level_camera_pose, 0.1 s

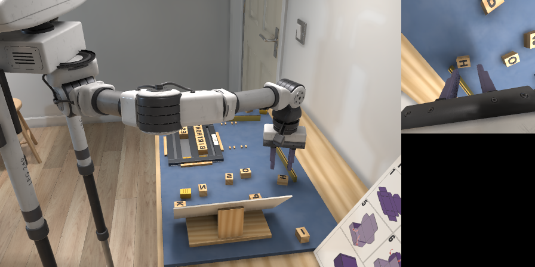R 215 607 855, 0 100 1, -99 -1 16, 37. Base. Camera 677, -1 50 86, 100 3 0
R554652464500600501401499516037 B500500500

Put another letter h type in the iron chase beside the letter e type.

R556654462500600500403500525037
